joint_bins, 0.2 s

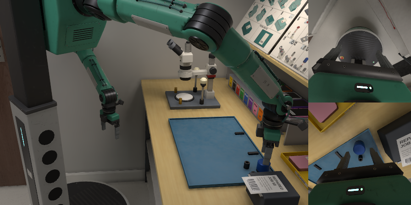R joints 58 85 -102 71 104 -47 38, 372 -754 877, 0 1 -100, -84 -54 -1, 64. L joints 39 18 -115 88 33 -59 99, 269 46 651, 0 0 -100, 0 -100 0, 110. Torso joints 810. Base. Camera -518 -1132 1494, 62 66 -43, 73 -68 2

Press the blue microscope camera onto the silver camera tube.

152 127 99 127 133 131 127 148 128 128 128 128 128 128 128 255 128 128 128 128
